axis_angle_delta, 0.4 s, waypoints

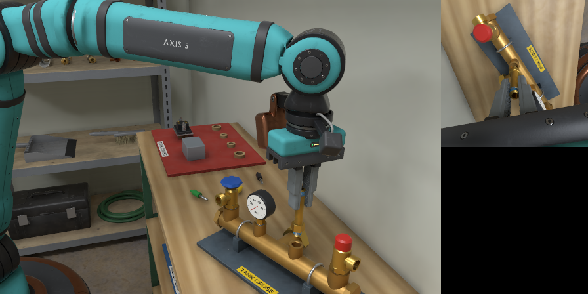R 768 -307 176, 0 0 -100, -96 -26 0, 13. Camera 581 -829 494, 10 92 -39, 99 -11 0

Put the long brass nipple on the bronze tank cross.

position: 0.0 0.1 -0.2; gripper: 0.0
